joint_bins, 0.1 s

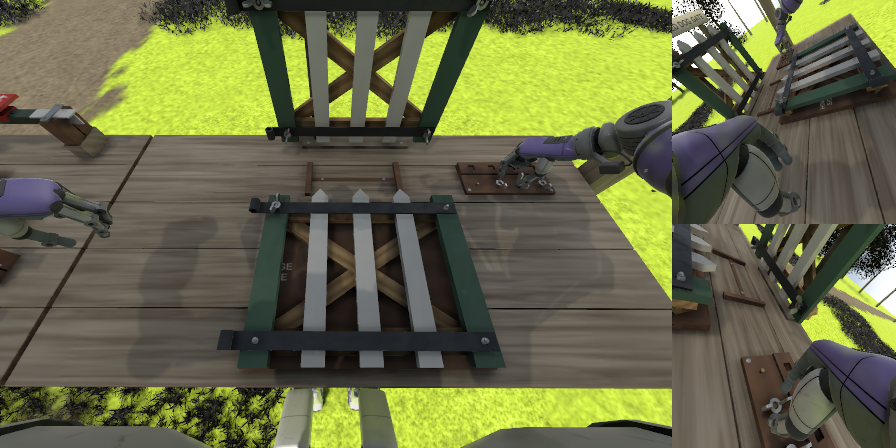R joints 88 61 -82 48 128 -57 -75, 541 -463 878, 0 0 -100, 72 70 0, 17, tips 15 25 124, 15 70 125, 7 43 74, -10 40 66. L joints 91 108 -83 108 129 -61 -74, 312 430 991, 0 0 -100, -50 87 0, 36, tips 15 -21 124, 24 -72 126, 6 -72 125, -10 -40 66. Torso joints 461. Base. Head 0 60. Camera 139 0 1331, 50 0 -87, 0 -100 0

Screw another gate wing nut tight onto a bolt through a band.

127 125 129 123 129 127 125 44 128 128 128 128 128 128 128 128 128 128 128 128 128 128 128 128 128 128 128 96 128 128 128 128 128 128 128 128 128 128 128 128 128 128 128 128 128 128
